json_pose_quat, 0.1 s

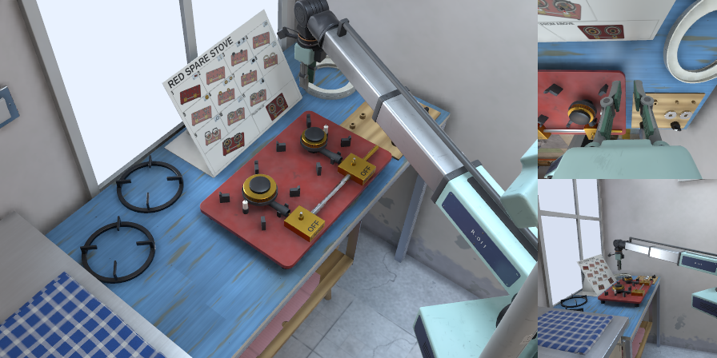R 874 330 143, -1 0 -100, 71 -70 -1, 20. Base. Camera -433 630 1241, 65 -9 -75, -14 -99 0
{"arm": {"position": [0.874, 0.330, 0.143], "rotation": [0.002, -0.923, -0.385, 0.002], "gripper": 0.020}, "base": [0.000, 0.000, 0.000]}

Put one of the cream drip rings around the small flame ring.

{"arm": {"position": [0.928, 0.301, 0.132], "rotation": [0.000, -0.914, -0.405, -0.002], "gripper": 0.017}}
